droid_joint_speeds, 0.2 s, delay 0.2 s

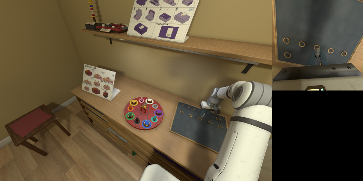R joints 0 45 85 0 49 -24, 679 -1 92, 1 0 -100, -40 91 0, 17. Torso joints 483. Base. Camera -5 196 743, 63 42 -65, 55 -83 0

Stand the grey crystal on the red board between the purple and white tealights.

[-0.37, -0.05, 0.05, 0.02, 0.01, 0.61, 1.00, 0.000, 0.000, 0.000, 0.00]
